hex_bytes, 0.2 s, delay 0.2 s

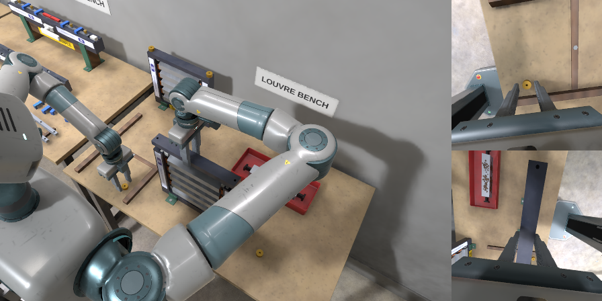R -79 835 627, 0 100 0, -54 0 -84, 39. L -361 1112 699, 0 100 0, 53 0 85, 42. Base. Camera 1902, 3 79 62, 100 -3 0

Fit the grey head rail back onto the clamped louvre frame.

7FE80083E800800800C5D7FD80380D800800800ACE800800800
